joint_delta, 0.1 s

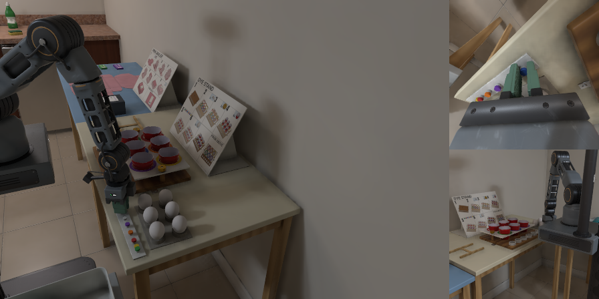R joints 37 45 122 0 13 -7, 348 -215 26, 0 0 -100, 50 87 0, 13. Torso joints 594. Base. Camera 220 -1051 705, 44 75 -49, 88 -48 6

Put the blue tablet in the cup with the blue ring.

R492451519499531509497 B500500500
